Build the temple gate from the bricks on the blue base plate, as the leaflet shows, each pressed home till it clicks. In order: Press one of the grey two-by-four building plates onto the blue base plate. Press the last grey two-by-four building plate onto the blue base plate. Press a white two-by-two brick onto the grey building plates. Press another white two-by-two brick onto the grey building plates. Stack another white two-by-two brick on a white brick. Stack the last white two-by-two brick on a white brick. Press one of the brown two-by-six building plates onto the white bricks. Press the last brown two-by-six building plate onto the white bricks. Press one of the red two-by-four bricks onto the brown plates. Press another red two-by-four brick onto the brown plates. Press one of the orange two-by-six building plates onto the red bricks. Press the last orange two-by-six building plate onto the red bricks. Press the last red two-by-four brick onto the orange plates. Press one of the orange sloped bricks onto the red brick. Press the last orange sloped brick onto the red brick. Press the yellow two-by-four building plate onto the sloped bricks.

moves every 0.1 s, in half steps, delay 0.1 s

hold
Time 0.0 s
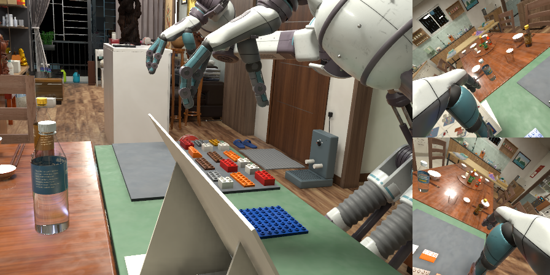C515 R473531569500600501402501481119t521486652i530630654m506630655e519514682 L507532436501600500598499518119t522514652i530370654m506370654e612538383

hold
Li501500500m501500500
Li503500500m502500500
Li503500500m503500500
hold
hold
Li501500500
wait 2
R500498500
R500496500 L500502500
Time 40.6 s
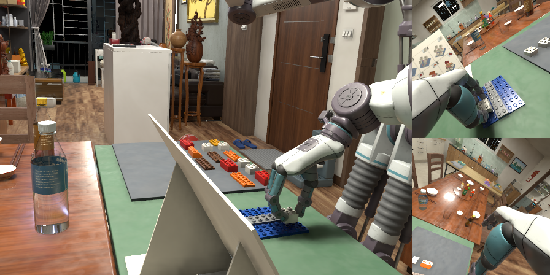C515 R473475570500600501402501481119t521486652i530630654m506630655e531474671 L547591447498600499593502536025t521464653i534419654m509419654e659495392

hold
L504502501503498500500
L507502504504496501500
L506504503
L501506501501498501500
L500508500
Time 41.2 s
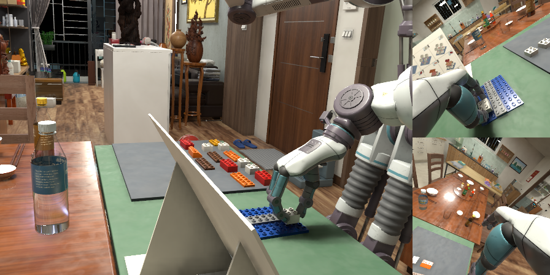C515 R473475570500600501402501481119t521486652i530630654m506630655e531474671 L548592448498600501593502538025t521464653i534419654m509419654e660495393

L500510500
L500508500e496498499
L500506500
L500506500
L503512500
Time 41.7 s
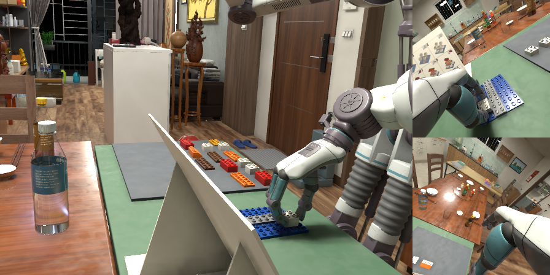C515 R473474570500600501402500481119t521486652i530630654m506630655e531474671 L547594448497600501592502538025t521464653i534419654m509419654e660495393

L503516500
L503520500
L503524500
L503526500
L503526500
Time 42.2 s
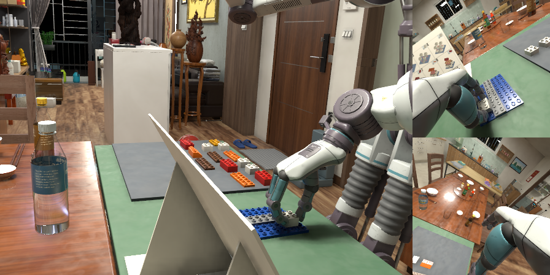C515 R473475570500600501402501481119t521486652i530630654m506630655e531474671 L547594448497600501592503538025t521464653i534419654m509419654e660496393

hold
L503516500
L503510500
L501508501
hold
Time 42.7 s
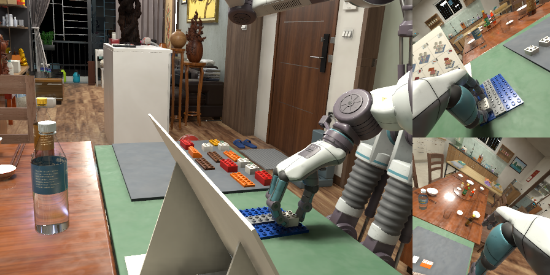C515 R473475570501600501402501481119t521486652i530630654m506630655e531474671 L547594448497600501592502538025t521464653i534419654m508419654e660496393

hold
hold
L503502500
L503496500
L501496501501500501500
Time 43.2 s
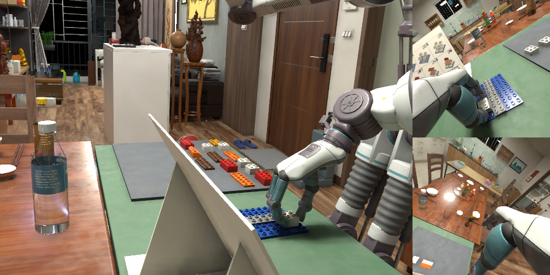C515 R473475570500600501402501481119t521486652i530630654m506630655e531474671 L548594448497600501592502538025t521464653i534419654m508419654e660496393

L500496500500498503500
hold
L501500501
hold
hold
hold
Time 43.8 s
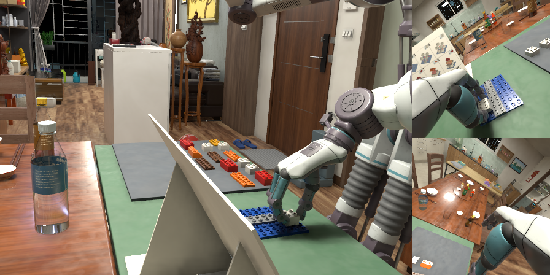C515 R473474570500600501402500481119t521486652i530630654m506630655e531474671 L548593448496600501592503539025t521464653i534419654m509419654e660496393

hold
L500502500
L500504500
L500506500499502499500
L500508500
L500508500
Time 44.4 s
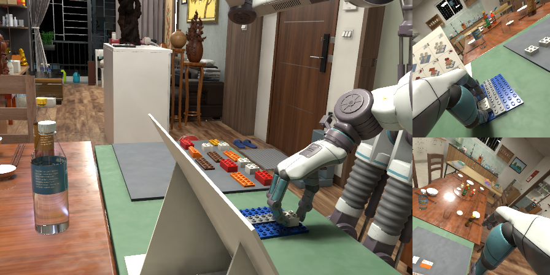C515 R473474570500600501402500481119t521486652i530630654m506630655e531474671 L548594448497600501592503538025t521464653i534419654m509419654e660496393

L501512499
L501516499
L501520499
L500520500
L501520499
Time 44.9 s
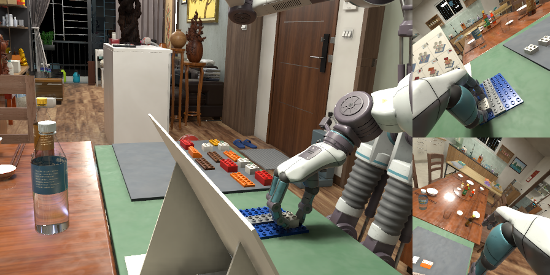C515 R473474570500600501402500481119t521486652i530630654m506630655e531474671 L548595448496600501592503538025t521464653i534419654m508419654e660497394

L501522499
hold
L501514499
L501508499
L500506500
hold
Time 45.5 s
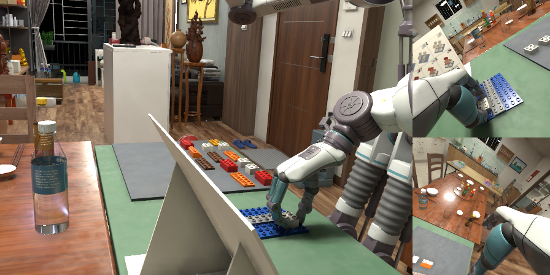C515 R473475570501600501402501481119t521486652i530630654m506630655e531474671 L548595448497600501592502538025t521464653i534419654m508419654e660497393

hold
hold
L501506499t502478493i498510497m500511496
L501504499t501492498i499504499m500504499
Lt500501500i500499500m499500500
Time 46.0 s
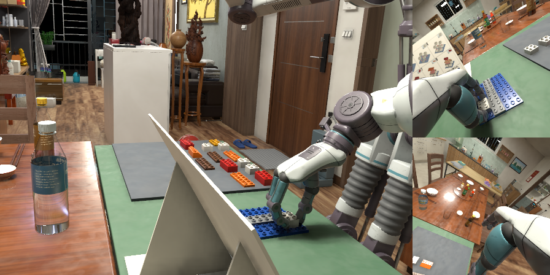C515 R473474570500600501402500481119t521486652i530630654m506630655e531474671 L548595448497600501592503538025t521464653i534418654m509419654e660497394

L501500499m500499500
L503490500i500499500
L500480500t500501500m500499500
L499470501t500502500i500497500m500497500
L496468499t500503500i500497500m500497500
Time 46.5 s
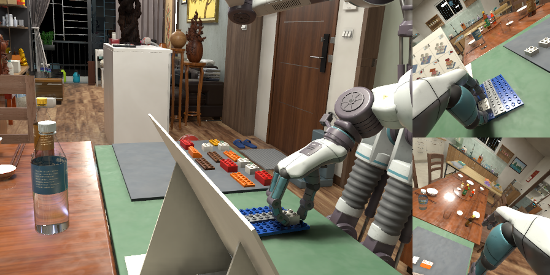C515 R473474569500600501402500481119t521486652i530630654m506630655e531474671 L548592448497600501592503538030t521467653i534416655m508416654e660496393

L484476496500500497500t500503500
L473486493
L468498493499500496500
L469504491499500496500
L482508496
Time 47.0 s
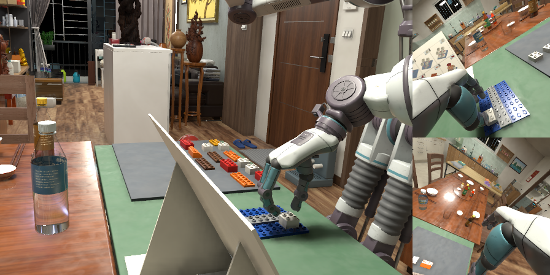C515 R473474570500600501402500481119t521486652i530630654m506630655e531474671 L542588447499600500592501538036t521470653i534414655m508414654e658495392

L492510497
L500514500
L503514500
L501516501
L500516500e494506503
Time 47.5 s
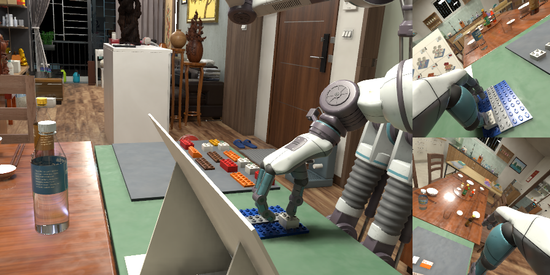C515 R473474570500600501402500481119t521486652i530630654m506630655e531474671 L541591446500600500592500538036t521470653i534414655m508414654e656498394

L500516500
L501520499
Lt501501501
Lt502501501
L500508497
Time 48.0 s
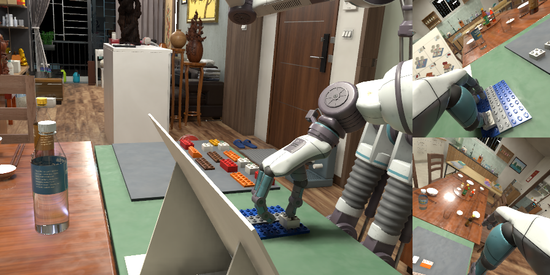C515 R473475570500600501402500481119t521486652i530630654m506630655e531474671 L541592446500600501592499538035t520469653i534414655m508414654e655498394

L501498499
L501496499t502503501
L500496500
hold
hold
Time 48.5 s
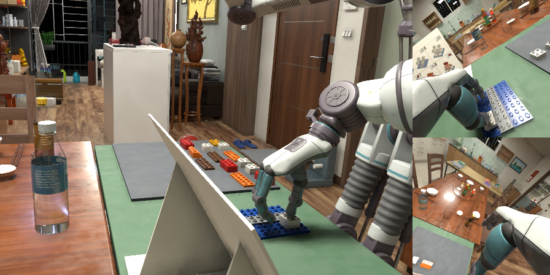C515 R473474569500600501402501481119t521486652i530630654m506630655e531474671 L541591446500600500592500538037t522471654i534414655m508414654e655498393

Lt499499500
L500500500
L500490500
L497476503
L484466521
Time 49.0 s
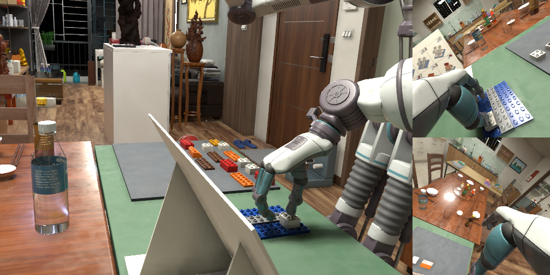C515 R473474569500600501402501481119t521486652i530630654m506630655e531474671 L541589446499600500592500538036t522470654i534414655m508414654e656498393

L469466542
L450474566
L437486579499502499500e437576542
L432494587e428582552
L430494589499502501500e425580557
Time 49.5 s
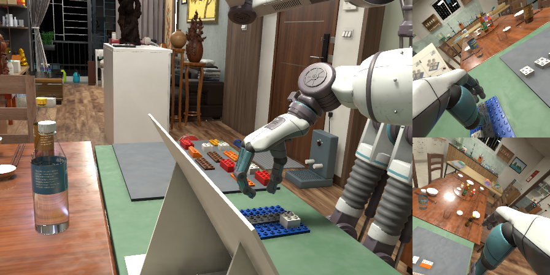C515 R473474570500600501402501481119t521486652i530630654m506630655e531474671 L529583460500600500593500538036t522470654i534414655m508414654e647508399

L433498591e425576563
L432498590499502501500e422568566
L432494590500504503500e420558567
L436500586e426552567
L443506576e435544562
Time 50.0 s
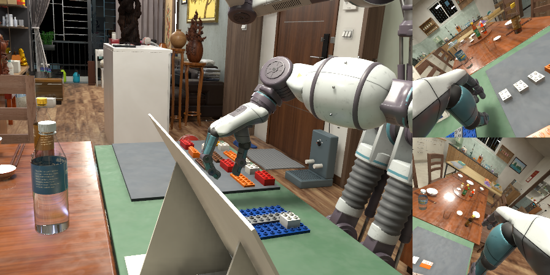C515 R473475570500600501402501481119t521486652i530630654m506630655e531474671 L512582484499600499593501536036t522470654i534414655m508414654e626526415

L450510563499502501500
L467522544
L480530528
L490526513
L497518503
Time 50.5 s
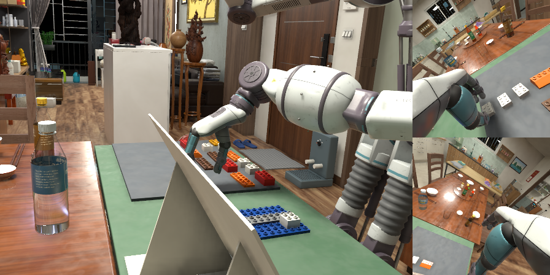C515 R473475570500600501402501481119t521486652i530630654m506630655e531474671 L502587496499600499594502535036t522470654i534414655m508414654e614535428

L501508499
hold
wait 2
L499502499
L497504497
L497506497
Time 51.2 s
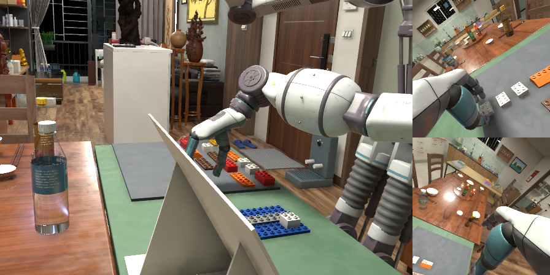C515 R473475570500600501402501481119t521486652i530630654m506630655e531474671 L502588496498600499594502535036t522470654i534414655m508414654e615535429

L499510499
L500516500
L501520501
L500518500
L500516500
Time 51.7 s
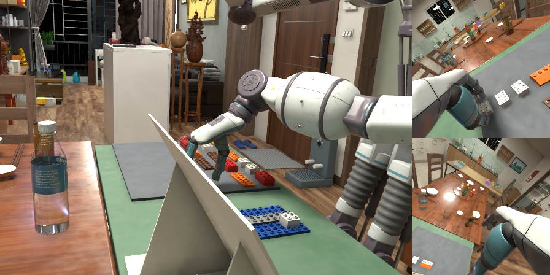C515 R473475570500600501402501481119t521486652i530630654m506630655e531474671 L501592496498600499594502535036t522470654i534414655m508414654e615536429

L500510500
L500506500
hold
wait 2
Lt500495500i500504500m501503500
Lt500494500i500505500m501505500
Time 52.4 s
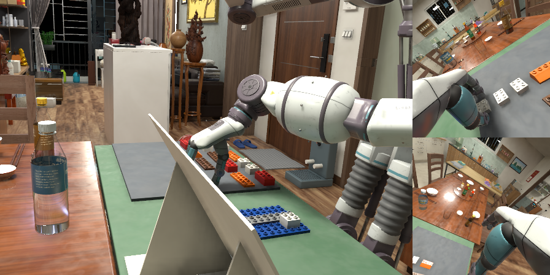C515 R473475570500600501402501481119t521486652i530630654m506630655e531474671 L501594496498600499594502535036t522470654i534414655m508414654e615537430

Lt500494500i500505500
Lt500499499i500501500m500501500
Lt501488496i499505498m499504498
Lt502477493i498511497m499510496
Lt503469490i498515496m499514495
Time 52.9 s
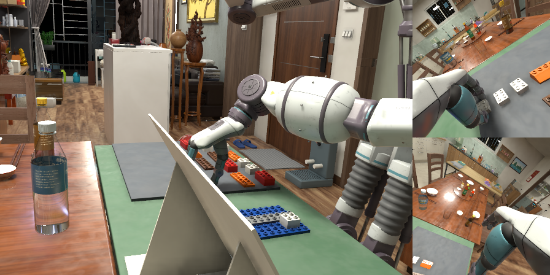C515 R473475570500600501402501481119t521486652i530630654m506630655e531474671 L501594496498600499594502535028t522466653i534417655m509417654e615537430

Li498515496m499514495
L500494500
L500482500
L501466499e493486487
L504452496
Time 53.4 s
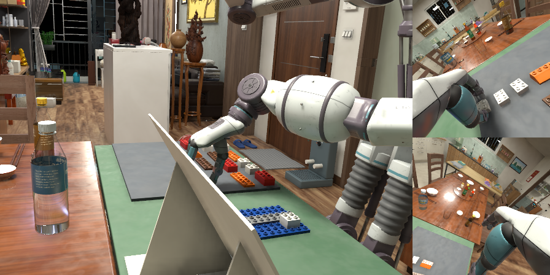C515 R473475570500600501402501481119t521486652i530630654m506630655e531474671 L501592496498600499594502535026t522464653i533418655m509418654e615537430

L518450485
L543464469
L565476450
L581488437e575458431
L590496428501498499500e585448427
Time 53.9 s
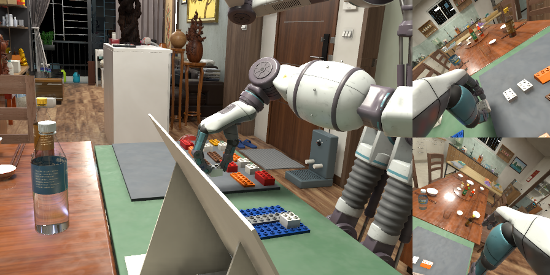C515 R473475570500600501402501481119t521486652i530630654m506630655e531474671 L509582490498600499594502535026t522464653i533418655m509418654e621531421

L591500427e588440430
L588502430e585434435
L584506434t502472490e580430441
L574514441e570438454
L560524452499498499500e553450465
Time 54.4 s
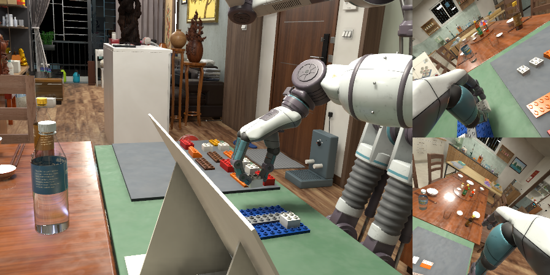C515 R473474570500600501402500481119t521486652i530630654m506630655e531474671 L532582472498600499593502536026t522464653i533418655m509418654e644515404

L538534468e533472482
L518542485
L506540494
L500528500
L500516500
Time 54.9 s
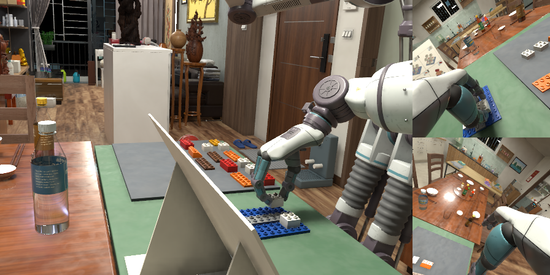C515 R473475570500600501402501481119t521486652i530630654m506630655e531474671 L541591465499600499593502536025t522463653i533418655m509418654e652510400

hold
hold
hold
L503502500500502503500
L508504500500504508500
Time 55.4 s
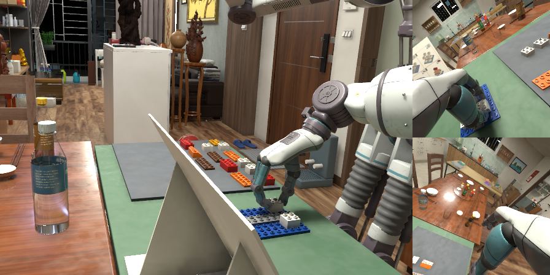C515 R473474570500600501402501481119t521486652i530630654m506630655e531474671 L541593464499600499593502536025t522463653i533418655m509418654e652511400

hold
L504502499
L500504500
L500508500
L500508500
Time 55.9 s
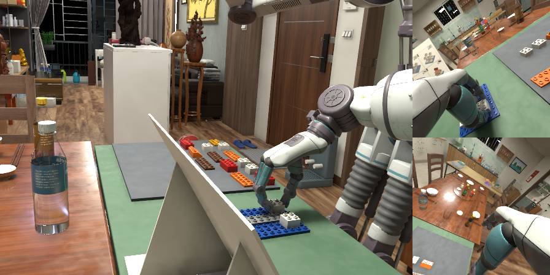C515 R473474570500600501402501481119t521486652i530630654m506630655e531474671 L542594464495600499594505535025t522463653i533418655m509418654e654510400

L500510500
L500514500
L501518499t501472490i499516495
L501520499
L500518500
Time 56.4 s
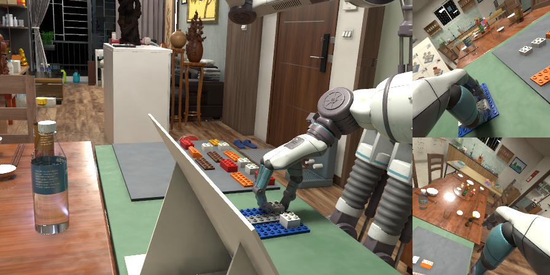C515 R473475570500600501402501481119t521486652i530630654m506630655e531474671 L542595465495600499594506535025t521463653i533418654m509418654e655511401

hold
Lt503471490i498514496m500513495
L501510499
L501504499
L500502500
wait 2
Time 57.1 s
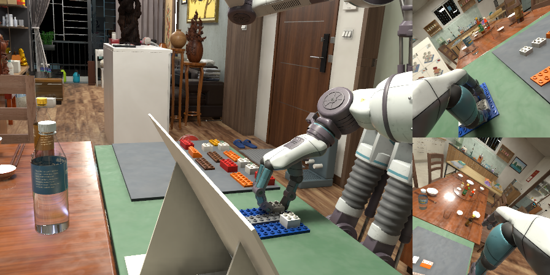C515 R473475570501600501402501481119t521486652i530630654m506630655e531474671 L542595464495600499594505535025t522463653i533418654m509418654e655511401

hold
Lt502478493i499511497m499510496
L500502500t501492498i500504499m500504499
L500500500t500501500i500499500m500499500
L500498500
L500490500i500499500
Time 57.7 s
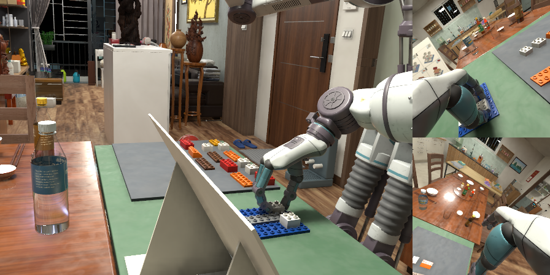C515 R473474570500600501402501481119t521486652i530630654m506630655e531474671 L542595464495600499594505535029t522465653i534416655m509416654e655511401

L500480500t500500499m500499500
L496464504t500502500i500497500m500497500
L489454511
L469458528t500503501i500499500m500499500e467516510
L450470549t500503500e449544528
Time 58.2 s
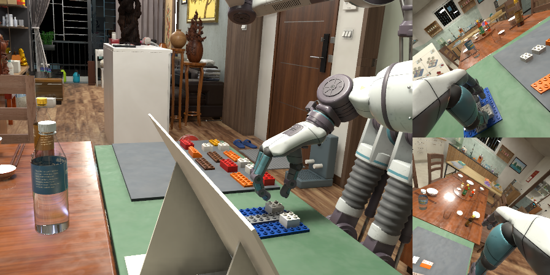C515 R473474569500600501402500481119t521486652i530630654m506630655e531474671 L541587466495600499594505535034t521467653i534413655m509413654e654509400

L432482565500498497500t500502500e432568548
L426492573e420576562
L420494579e415574567
L422496577499498499500e413566572
L422494577e412558573
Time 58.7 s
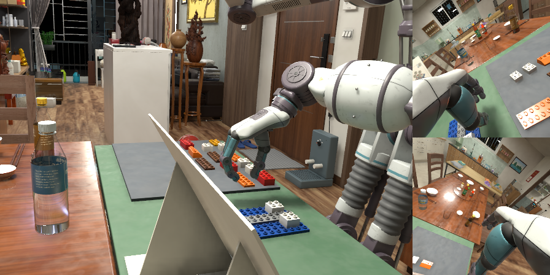C515 R473475570500600501402501481119t521486652i530630654m506630655e531474671 L522583484496600499593504536035t521470653i534414655m509414654e636525412

L422494577501498499500e413548574
L426500576e417542573
L427498572e422532572
L436504563500500500500e433524563
L447512552
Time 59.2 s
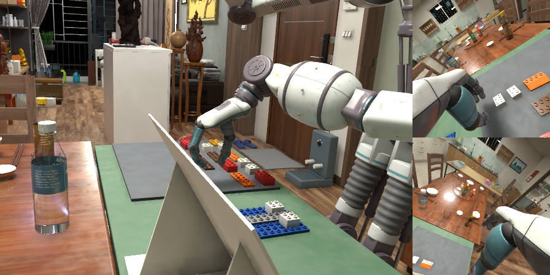C515 R473475570500600501402501481119t521486652i530630654m506630655e531474671 L503582503498600499593502537035t521470653i534414655m509414654e614537431

L464522535500500500500
L479528521
L490524510
L497516503
L500508500
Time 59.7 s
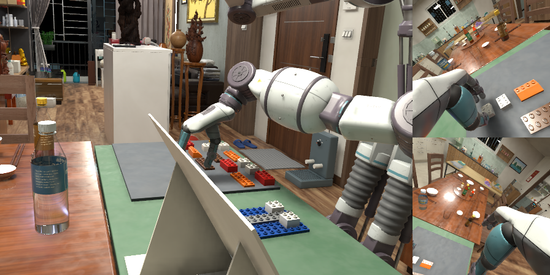C515 R473475570500600501402501481119t521486652i530630654m506630655e531474671 L496588510499600499593502537035t521470653i534414655m509414654e606540441

hold
hold
hold
L504502496
L507502493500502500500
L507506493
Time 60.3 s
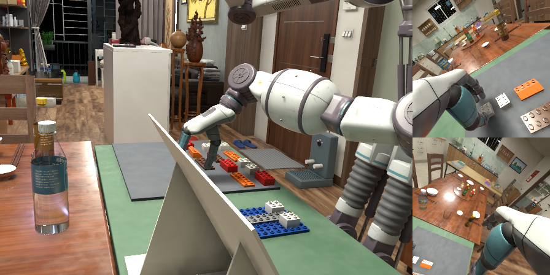C515 R473475570500600501402501481119t521486652i530630654m506630655e531474671 L496589509498600499593502537035t521470653i534414655m509414654e606541440

L503510497
L500518500
L500520500
L500518500
L500514500
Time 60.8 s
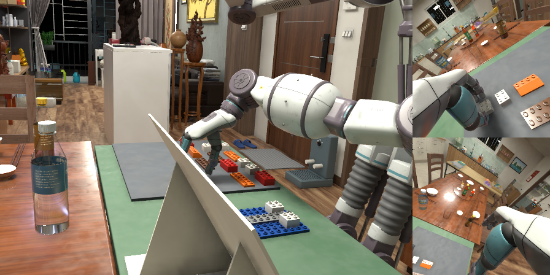C515 R473475570500600501402501481119t521486652i530630654m506630655e531474671 L497592509498600499593502536035t521470653i534414655m509414654e608541440

L500510500
hold
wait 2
Lt500498500i500504500m500503500
Lt500496500i500505500m500504500
Li500505500m500504500
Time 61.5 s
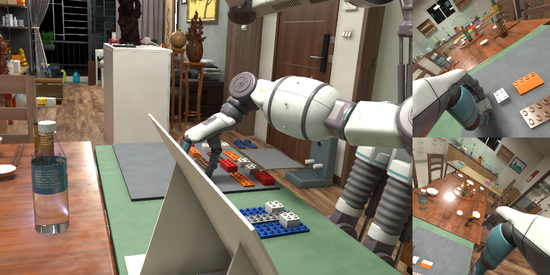C515 R473475570500600501402501481119t521486652i530630654m506630655e531474671 L497594509498600499593502536034t521469653i534415655m509414654e609542441

Lt500497500i500505500m500504500
Lt500501500i500501500m500499500
Lt501490498i499505499m500504499
Lt502478494i498510497m499509497
Lt503470490i498515495m499514495
